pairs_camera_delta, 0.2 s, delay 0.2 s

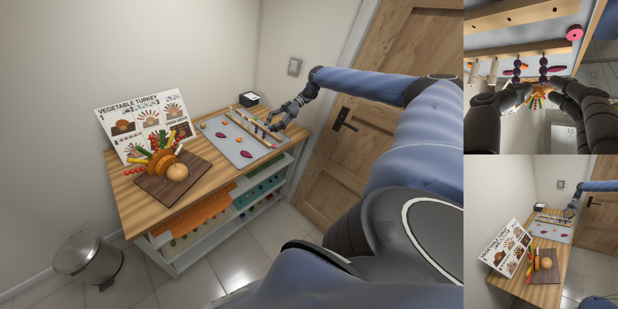R 214 -163 950, -76 62 19, 35 64 -68, 27, tips 0 -25 176, 15 24 178, -15 24 178. Base. Camera 665, 0 -72 -69

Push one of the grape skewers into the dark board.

position x=-3 y=+3 z=+2 rotation rx=-0.1 ry=-0.3 rz=-0.2 thumb thumb_x=+0 thumb_y=+0 thumb_z=+0 index index_x=+0 index_y=-1 index_z=+0 middle middle_x=+0 middle_y=+0 middle_z=+0 | base forward=+0 left=+0 turn_left=+0.0
